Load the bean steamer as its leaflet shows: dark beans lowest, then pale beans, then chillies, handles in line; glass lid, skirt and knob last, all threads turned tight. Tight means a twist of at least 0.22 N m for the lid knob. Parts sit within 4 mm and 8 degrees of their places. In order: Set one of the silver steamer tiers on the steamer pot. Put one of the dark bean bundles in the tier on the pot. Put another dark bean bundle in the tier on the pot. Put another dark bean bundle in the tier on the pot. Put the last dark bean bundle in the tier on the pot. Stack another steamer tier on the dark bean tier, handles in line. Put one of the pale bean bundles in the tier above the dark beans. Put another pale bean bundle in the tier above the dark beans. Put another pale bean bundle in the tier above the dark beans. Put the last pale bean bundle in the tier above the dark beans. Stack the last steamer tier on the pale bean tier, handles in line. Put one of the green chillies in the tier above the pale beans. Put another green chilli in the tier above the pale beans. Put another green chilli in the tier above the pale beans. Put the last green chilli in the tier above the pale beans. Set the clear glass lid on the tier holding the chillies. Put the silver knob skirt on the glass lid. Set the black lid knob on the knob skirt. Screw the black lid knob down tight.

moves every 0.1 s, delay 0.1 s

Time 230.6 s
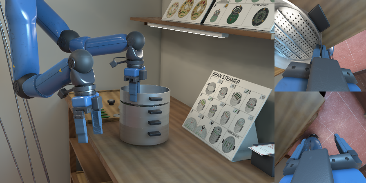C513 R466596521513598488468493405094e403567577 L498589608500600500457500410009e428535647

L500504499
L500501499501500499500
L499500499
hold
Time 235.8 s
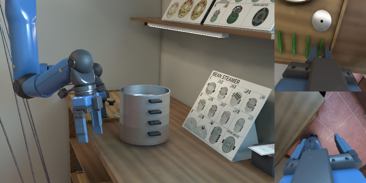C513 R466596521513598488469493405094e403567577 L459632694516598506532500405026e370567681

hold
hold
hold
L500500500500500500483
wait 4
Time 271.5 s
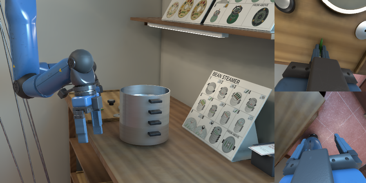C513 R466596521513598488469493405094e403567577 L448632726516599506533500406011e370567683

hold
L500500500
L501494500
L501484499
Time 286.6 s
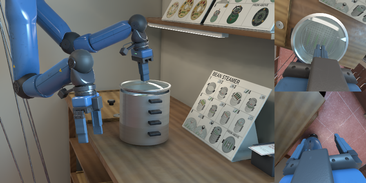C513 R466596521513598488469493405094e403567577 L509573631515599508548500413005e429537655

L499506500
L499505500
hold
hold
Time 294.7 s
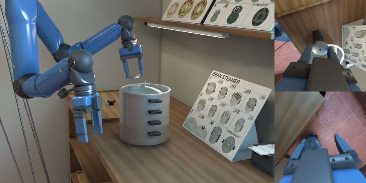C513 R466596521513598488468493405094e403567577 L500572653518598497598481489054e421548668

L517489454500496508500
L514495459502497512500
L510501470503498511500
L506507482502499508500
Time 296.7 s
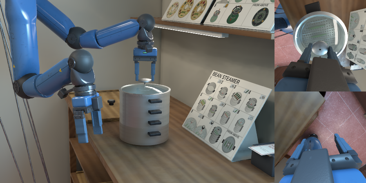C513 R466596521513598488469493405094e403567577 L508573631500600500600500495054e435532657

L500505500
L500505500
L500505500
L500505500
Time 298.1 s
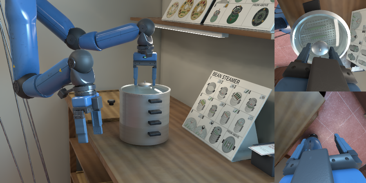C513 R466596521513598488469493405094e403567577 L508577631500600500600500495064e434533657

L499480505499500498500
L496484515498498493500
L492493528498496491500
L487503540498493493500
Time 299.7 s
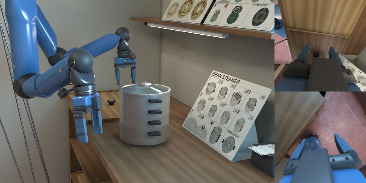C513 R466596521513598488469493405094e403567577 L486591695507600500595494530064e407558686

L483520546500493504500
L483519546500493503500
L483519546500492502500
L484519547500492500500
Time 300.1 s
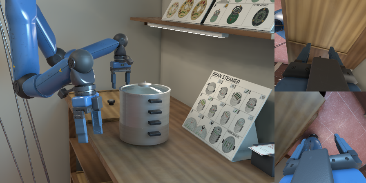C513 R466596521513598488469493405094e403567577 L479600715500600500591500541064e404559692

L484519547501493500500
L484519546501493500500
L485519545501491500500
L485520544500488500500
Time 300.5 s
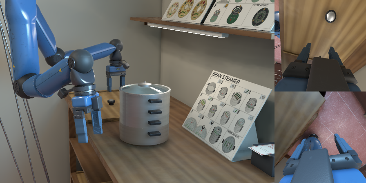C513 R466596521513598488469493405094e403567577 L471608736500600500586500551064e401559699

L486520541500490500500
L487521537501494500500
L490520530
L493518519
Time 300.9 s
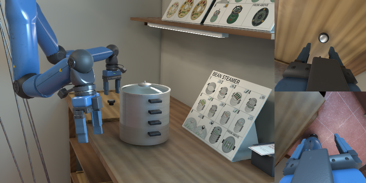C513 R466596521513598488469493405094e403567577 L465618754500600499578500563064e401557707

L497513510
L499506503
hold
hold
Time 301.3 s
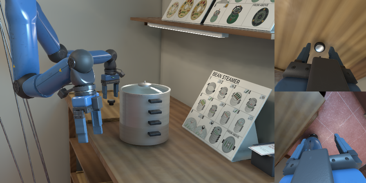C513 R466596521513598488469493405094e403567577 L463623760500600500578500563064e402555709

L499500500
hold
hold
hold
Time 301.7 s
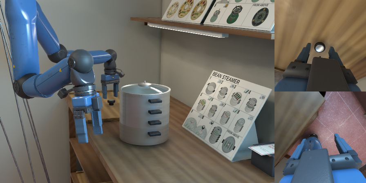C513 R466596521513598488469493405094e403567577 L463624760500600500578500563064e401555709

L503505497
L505510495
L503513495
L502514498
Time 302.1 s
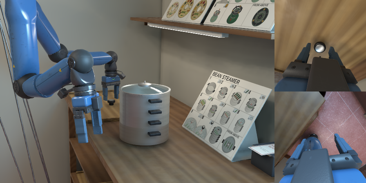C513 R466596521513598488468493405094e403567577 L464627758500600500578500563064e402555709

L501513499
L500510500
L499506500
hold
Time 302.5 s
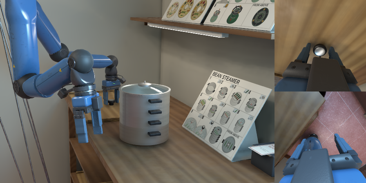C513 R466596521513598488469493405094e403567577 L464632758500600500578500563064e403554710

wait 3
L500500500500500500460
L500500500500500500460
L500499500500500500460
hold
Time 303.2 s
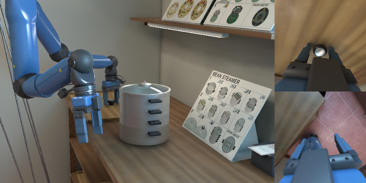C513 R466596521513598488469493405094e403567577 L464632758500600500578500563062e403554710

L500500500500500500460
L500500500500500500460
L500500500500500500490
L500500500500500500490
L500494500500500500490
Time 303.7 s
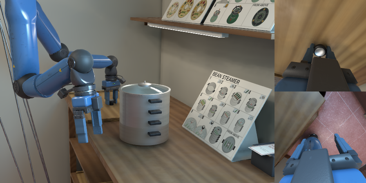C513 R466596521513598488469493405094e403567577 L464632758500600500578500563042e403554710

L500485499
L502478493
L505475484
L508476476
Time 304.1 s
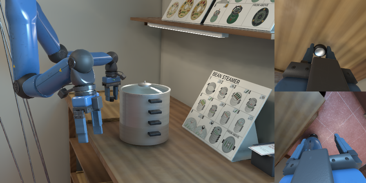C513 R466596521513598488468493405094e403567577 L465625756500600500578500563042e402555708

L511477469500498500500
L513478463499496500500
L513478458499496500500
L515477455500497500500
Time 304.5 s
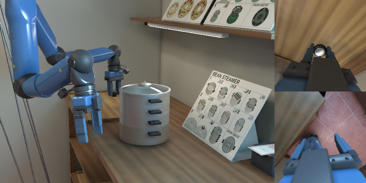C513 R466596521513598488468493405094e403567577 L470615741500600500575500566042e401558702

L515477454500497500500
L515477455499497500500
L515478455499497500500
L516477455500497500500
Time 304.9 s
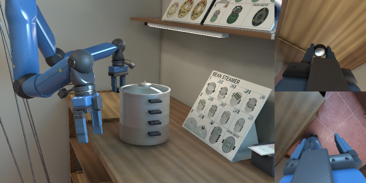C513 R466596521513598488468493405094e403567577 L477605721500600500572500569042e402559695

L516477455500497499500
L516477455500497497500
L516478455500497495500
L517478455499496495500
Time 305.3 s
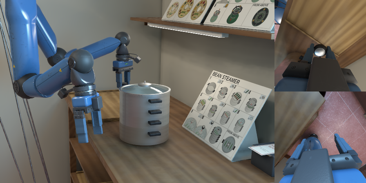C513 R466596521513598488468493405094e403567577 L484595701503600501569497573042e406558688

L517477454499496495500
L517477454499497494500
L516478454498497495500
L516478454498496496500
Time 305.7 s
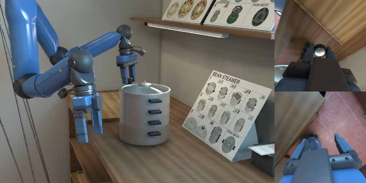C513 R466596521513598488468493405094e403567577 L492585681512599501564492576042e410556682

L516479454498497497500
L516479454497498498500
L516479453497498499500
L515481453498497500500
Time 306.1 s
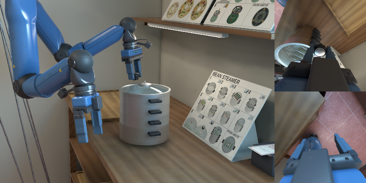C513 R466596521513598488468493405094e403567577 L500574658515599498560493580042e420550672

L515482453498497501500
L515484454499497504500
L513487456501497508500
L509494464502497510500
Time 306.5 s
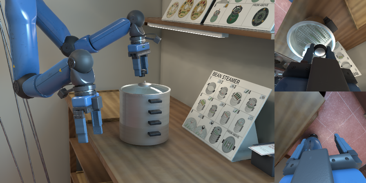C513 R466596521513598488468493405094e403567577 L506568640511599497557496582042e427542664

L506503476502498508500
L503506488501500505500
hold
L499500501500500500500
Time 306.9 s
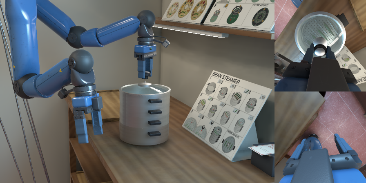C513 R466596521513598488469493405094e403567577 L508569631500600500555500583042e436531656

hold
hold
hold
hold
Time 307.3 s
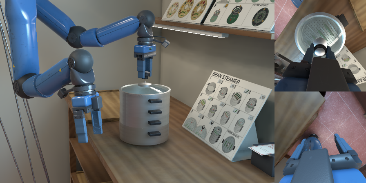C513 R466596521513598488469493405094e403567577 L508569631500600500555500583042e435531657

hold
hold
L499503500
L499507500
L499508500
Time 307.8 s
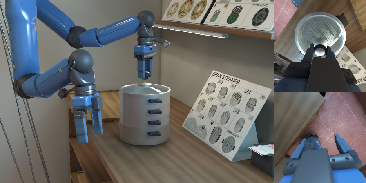C513 R466596521513598488468493405094e403567577 L508569631500600500555500583042e435531657

L499506500
L500506500
L500505500
L499503500
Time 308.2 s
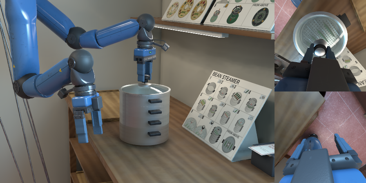C513 R466596521513598488469493405094e403567577 L508573631500600500555500583042e435532657

hold
hold
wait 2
L500503501500522500500
L500503501500544500500
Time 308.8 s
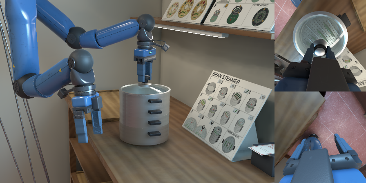C513 R466596521513598488469493405094e403567577 L508573631500600500555500583042e435532657

L500503501500551500500
L500503501500551500500
L501503501500552500500
L501503501500552500500
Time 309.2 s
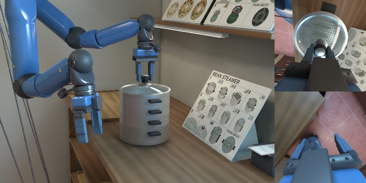C513 R466596521513598488468493405094e403567577 L508573631500600500596500528042e435532657

L501503501500552500500
L501503500500552500500
L501503500500552500500
L501503500500552500500
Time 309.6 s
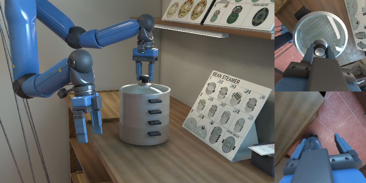C513 R466596521513598488468493405094e403567577 L508573631500600500588500452042e435531657

L501503500500552500500
L501503500500552500500
L501503500500552500500
L501503499500552500500
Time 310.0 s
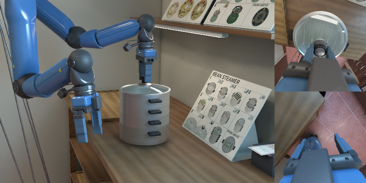C513 R466596521513598488469493405094e403567577 L509573631500600500528500404042e435531657

L501503499500552500500
L501503499500552500500
L501503499500552500500
L500503499500552500500
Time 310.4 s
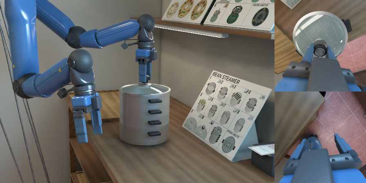C513 R466596521513598488469493405094e403567577 L509573630500600500453500412042e435531657

L500503499500552500500
L500503499500552500500
L500503499500552500500
L500502499500553500500
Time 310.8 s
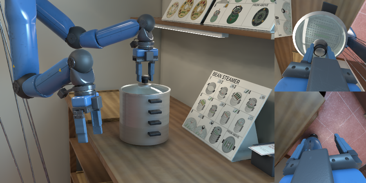C513 R466596521513598488469493405094e403567577 L508573630500600500404500471042e435531657

L499502499500552500500
L499502499500552500500
L499501499500553500500
L499501500500552500500
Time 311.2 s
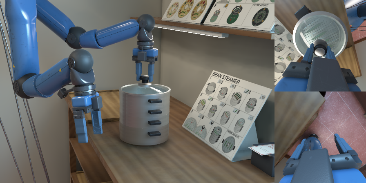C513 R466596521513598488469493405094e403567577 L508573630500600500412500547042e435532657

L499501500500552500500
L499500500500552500500
L499500500500552500500
L499500500500548500500
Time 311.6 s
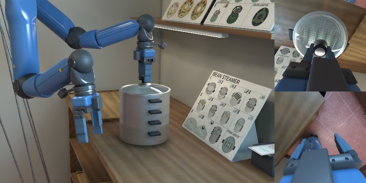C513 R466596521513598488468493405094e403567577 L508573630500600500471500596042e435532657

L499499500500530500500
hold
hold
hold
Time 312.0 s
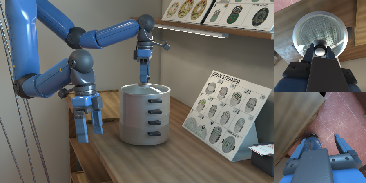C513 R466596521513598488468493405094e403567577 L508573631500600500517500599042e435532657

L500499500500500500510
L500499500500500500508
hold
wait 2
L499500500
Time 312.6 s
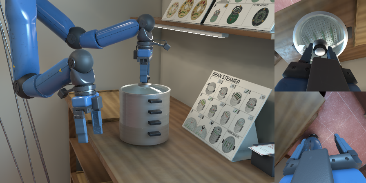C513 R466596521513598488468493405094e403567577 L508573631500600500517500599050e435532657

L499500500500488500500
L500500499500466500500
L500500499500450500500
L500500499500446500500
